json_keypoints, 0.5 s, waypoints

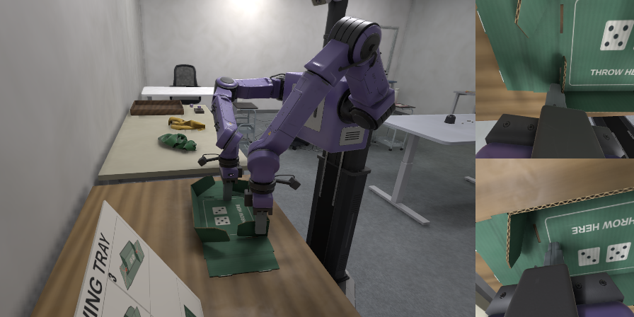R 460 57 15, 1 0 -100, 21 98 0, 0. L 457 294 40, -3 2 -100, -41 -91 0, 0. Base. Camera 789 846 495, -39 -85 -36, -91 40 4
{"right": {"points": [458.9, 57.0, 134.8, 457.5, 47.1, 14.8, 461.7, 66.6, 14.8]}, "left": {"points": [460.5, 292.0, 159.9, 452.4, 284.7, 40.0, 460.6, 302.9, 40.0]}, "base": [0.0, 0.0, 0.000]}

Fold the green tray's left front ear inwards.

{"right": {"points": [460.8, 57.0, 122.7, 459.4, 47.1, 2.7, 463.7, 66.7, 2.7]}, "left": {"points": [510.4, 313.7, 160.8, 507.5, 304.3, 40.8, 512.6, 323.6, 40.9]}, "base": [0.1, 0.0, 0.000]}
